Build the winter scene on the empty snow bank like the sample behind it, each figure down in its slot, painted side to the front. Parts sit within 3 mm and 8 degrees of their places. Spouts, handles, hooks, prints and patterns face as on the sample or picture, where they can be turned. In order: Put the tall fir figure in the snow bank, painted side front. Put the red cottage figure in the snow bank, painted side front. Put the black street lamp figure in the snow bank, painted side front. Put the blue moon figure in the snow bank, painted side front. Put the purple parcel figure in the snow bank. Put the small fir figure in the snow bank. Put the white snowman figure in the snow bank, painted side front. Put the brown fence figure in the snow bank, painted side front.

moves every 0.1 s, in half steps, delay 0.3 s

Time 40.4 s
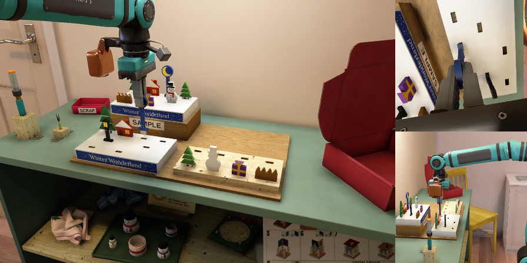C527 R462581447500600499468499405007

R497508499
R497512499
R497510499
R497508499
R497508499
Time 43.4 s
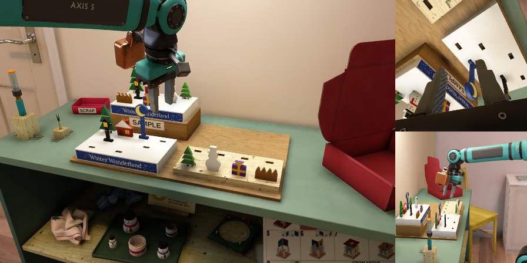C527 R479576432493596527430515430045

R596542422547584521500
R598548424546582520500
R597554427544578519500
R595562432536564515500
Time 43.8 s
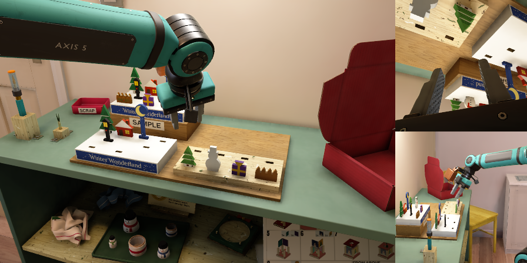C527 R495581419501584555404517476046

R587566442526548511500
R568562465514528507500
R547552490
R524532502502504499500
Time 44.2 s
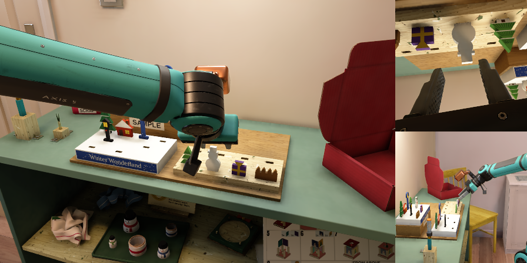C527 R511590407520568570403505523046

hold
R502502499
hold
hold
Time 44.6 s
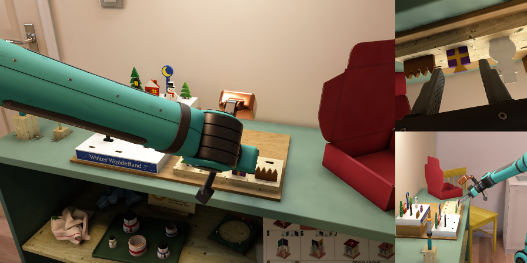C527 R521600403527564572406500535046

R502502506
R505508513
R508516522
R509520524
R508520522
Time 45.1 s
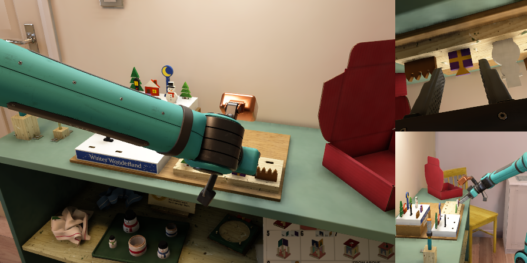C527 R522600403527564572406500535046

R506516517
R504510511500500500500
hold
R501500502
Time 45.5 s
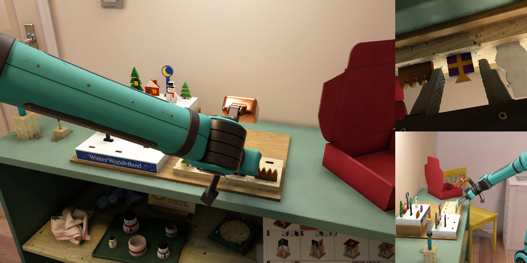C527 R523603408527564572406500535046

hold
R499498498500500500460
R499498498500500500460
R499498498500500500466
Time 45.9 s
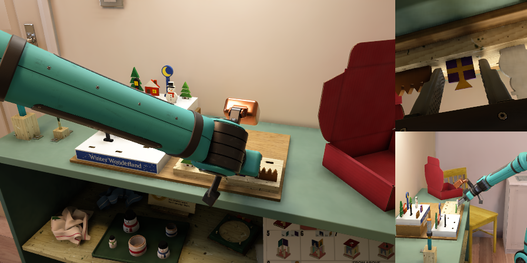C527 R524605409527564572406500535046

hold
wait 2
R499480498
R497458499
R489424500
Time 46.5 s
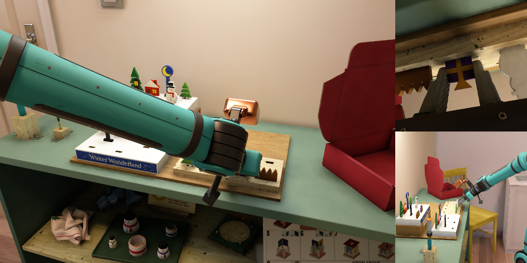C527 R524605409527564572406500535031

R476402505
R453392511
R431398520500498500500
R407416527
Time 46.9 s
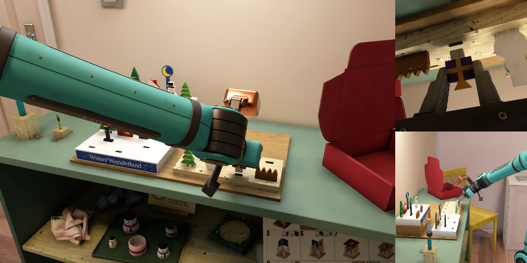C527 R523598410527564571406500535031

R392438530
R382462533502498499500
R376480533
R375498536501496502500
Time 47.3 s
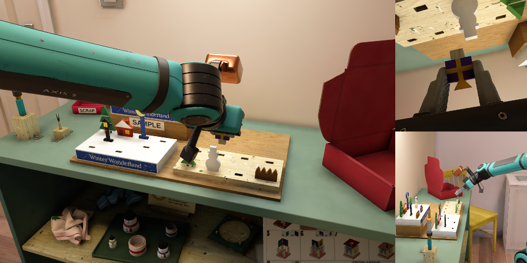C527 R512582413527565571406500535031

R375508536501496502500
R376520535
R379526535
R379534535
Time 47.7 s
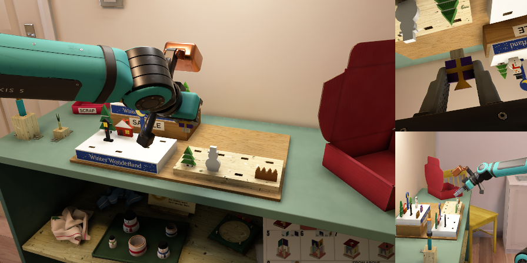C527 R491579419526565572406501534031

R380538534500496500500
R382542533
R390546532
R410546527501498502500
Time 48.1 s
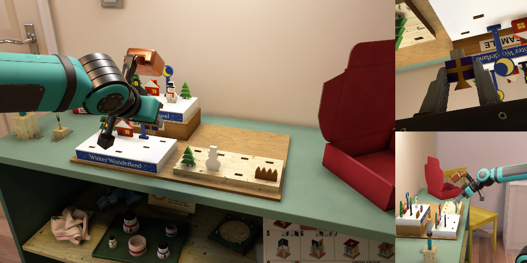C527 R468584426526564572406501533031

R435542520
R463536510
R485528505
R496518501
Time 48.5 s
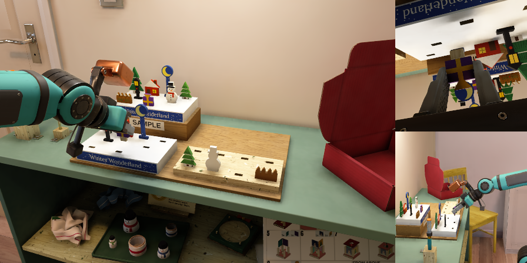C527 R453591431525564572405501532031

hold
hold
hold
hold
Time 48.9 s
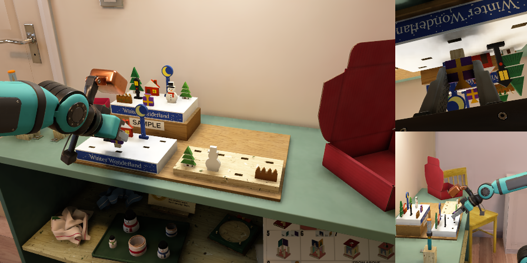C527 R449595432524564573405500532031

hold
R502500499
R504500499
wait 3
R500504500
R498510501
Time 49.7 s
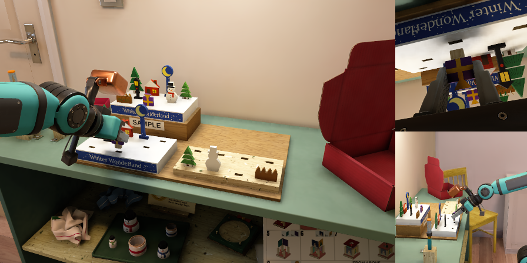C527 R450596432524564572405500532031

R498514501
R500512500
R502510499
R501510497
R499514498
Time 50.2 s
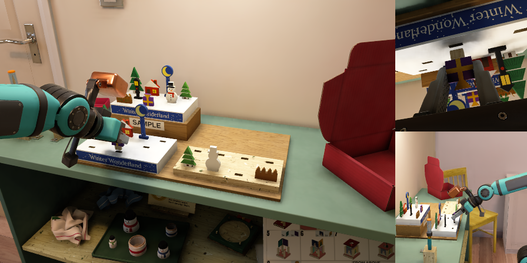C527 R450597432524564572405500532031

R499516498
R501520502
R501518502
hold
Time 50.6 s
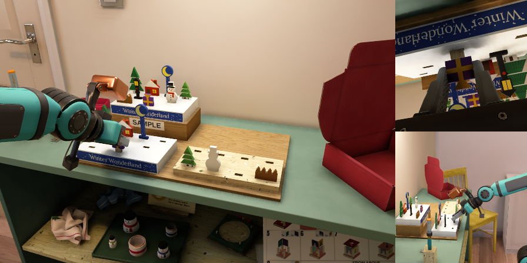C527 R450599432524564573405500532031

hold
hold
R503506501498500501515
hold
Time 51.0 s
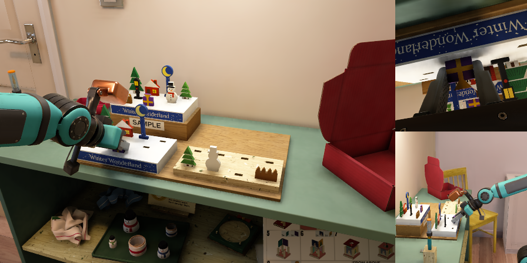C527 R450602432525564573405500532031

hold
hold
R497492492
R493480479
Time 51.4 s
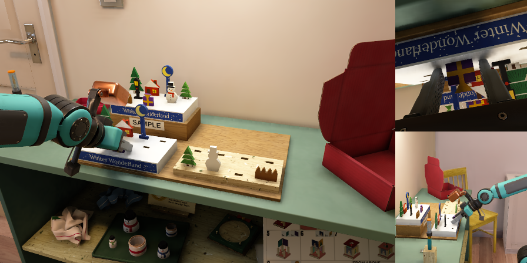C527 R450603432524565572405500532046

R496466468
R504456461
R527456461
R556460460502502499500
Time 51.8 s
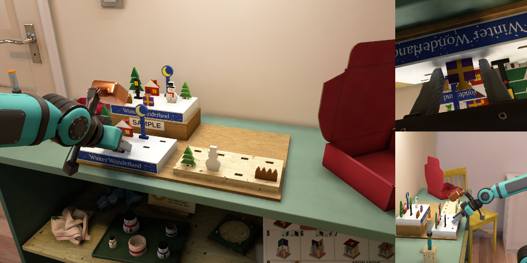C527 R449601431524565572405500532046

R582468460500504500500
R599480461
R607490461500504500500
R616502462500504500500
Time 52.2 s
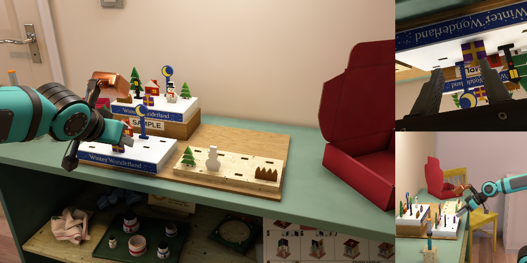C527 R454594424525564572405500532046

R620510462500506500500
R620516466
R611522472
R590524484
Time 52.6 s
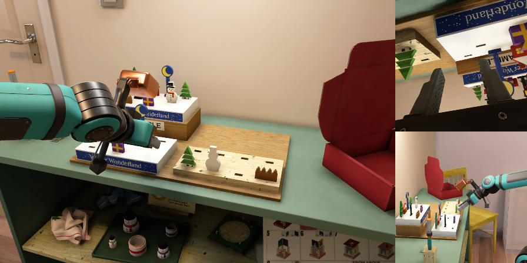C527 R472592417526564572406500534046

R563524496
R535514502
R513506501
R504500499
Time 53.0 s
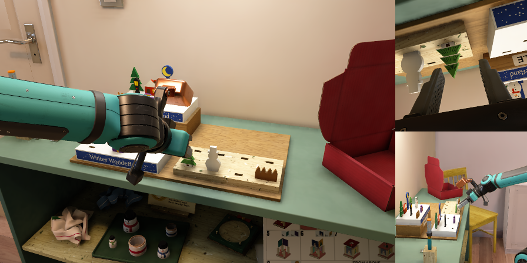C527 R491597413527564572406500535046

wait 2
R502504506502502499500
R505510513
R508518521
R509520522500500500500
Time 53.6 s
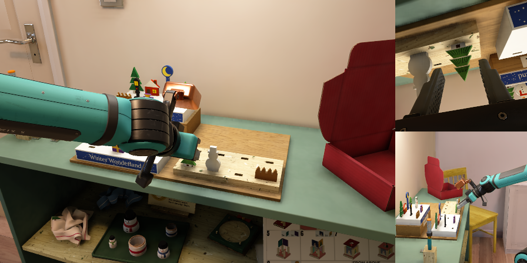C527 R492598414527564571407500536046

R508520521
R507516517
R504510511
R504504505
